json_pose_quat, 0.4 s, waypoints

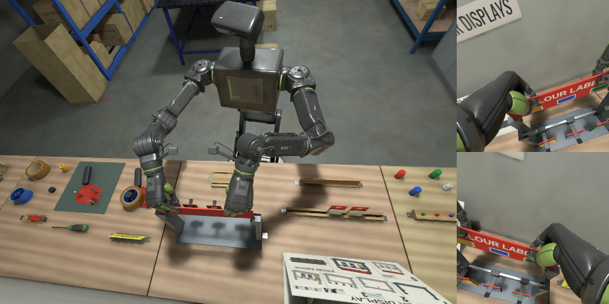R 689 -84 339, 9 41 -91, 99 7 13, 0, tips 15 42 123, 16 53 126, 7 45 63, -10 43 56, -22 41 51. L 659 78 345, 21 -32 -92, -96 -23 -14, 0, tips 16 -41 123, 17 -53 125, 6 -45 63, -10 -43 56, -22 -41 51. Base. Camera 854 229 1011, -50 -26 -83, -28 95 -13
{"right": {"position": [0.689, -0.084, 0.339], "rotation": [0.107, -0.656, -0.723, -0.187], "gripper": 0.000, "thumb": [0.015, 0.042, 0.123], "index": [0.016, 0.053, 0.126], "middle": [0.007, 0.045, 0.063], "ring": [-0.010, 0.043, 0.056], "little": [-0.022, 0.041, 0.051]}, "left": {"position": [0.659, 0.078, 0.345], "rotation": [0.060, 0.763, -0.616, 0.185], "gripper": 0.000, "thumb": [0.016, -0.041, 0.123], "index": [0.017, -0.053, 0.125], "middle": [0.006, -0.045, 0.063], "ring": [-0.010, -0.043, 0.056], "little": [-0.022, -0.041, 0.051]}, "base": [0.000, 0.000, 0.000]}

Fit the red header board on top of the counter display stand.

{"right": {"position": [0.688, -0.082, 0.331], "rotation": [0.096, -0.660, -0.723, -0.180], "thumb": [0.021, 0.081, 0.099], "index": [0.027, 0.007, 0.092], "middle": [0.007, 0.045, 0.062], "ring": [-0.011, 0.042, 0.056], "little": [-0.021, 0.041, 0.052]}, "left": {"position": [0.658, 0.082, 0.335], "rotation": [0.066, 0.761, -0.616, 0.194], "thumb": [0.022, -0.080, 0.099], "index": [0.026, -0.010, 0.094], "middle": [0.006, -0.045, 0.062], "ring": [-0.010, -0.044, 0.055], "little": [-0.021, -0.040, 0.052]}}
